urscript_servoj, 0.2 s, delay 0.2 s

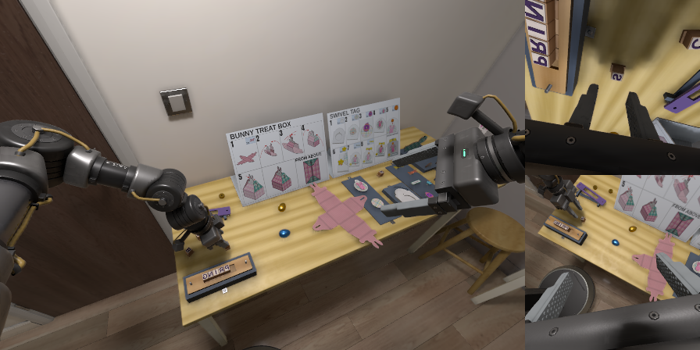R joints -21 127 38 143 -32 9 -68, 407 -214 445, 36 50 -79, 90 -42 15, 110. L joints 87 33 -124 113 -38 -21 102, 471 166 82, 19 -28 -94, 85 53 1, 38. Torso joints 825. Base. Camera 131 6 724, 71 5 -70, 7 -100 0
servoj([-0.3589, 2.2221, 0.6575, 2.4966, -0.5520, 0.1629, -1.1865]) # right
rq_move(0) # right
servoj([1.5240, 0.5740, -2.1644, 1.9705, -0.6623, -0.3654, 1.7801]) # left
rq_move(167) # left
set_torso([0.825])
set_base([0.000, 0.000, 0.0000])

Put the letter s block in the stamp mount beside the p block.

servoj([-0.3587, 2.2198, 0.6560, 2.4966, -0.5532, 0.1629, -1.1890]) # right
servoj([1.4068, 0.6716, -2.1413, 1.9360, -0.4396, -0.3981, 1.5680]) # left
set_base([0.000, 0.000, -0.0001])
